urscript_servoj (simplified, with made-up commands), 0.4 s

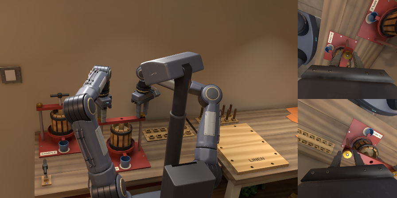R joints 1 39 65 75 -45 104 -151, 430 -33 227, 0 0 -100, -50 86 0, 37. L joints -17 15 6 83 -20 90 129, 430 163 226, 0 0 -100, 97 26 0, 37. Torso joints 431. Base. Camera -809 387 988, 83 -30 -46, -31 -95 7
right: servoj([0.0149, 0.6842, 1.1329, 1.3137, -0.7892, 1.8122, -2.6290])
right: rq_move(168)
left: servoj([-0.3000, 0.2598, 0.1003, 1.4436, -0.3512, 1.5794, 2.2545])
left: rq_move(170)
set_torso([0.431])
set_base([0.000, 0.000, 0.0000])

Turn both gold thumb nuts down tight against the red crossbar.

right: servoj([0.0276, 0.7019, 1.1658, 1.3138, -0.8087, 1.8260, -2.7153])
right: rq_move(254)
left: servoj([-0.3091, 0.2617, 0.0905, 1.4407, -0.3490, 1.5807, 2.3443])
left: rq_move(249)
set_base([0.000, 0.000, 0.0003])
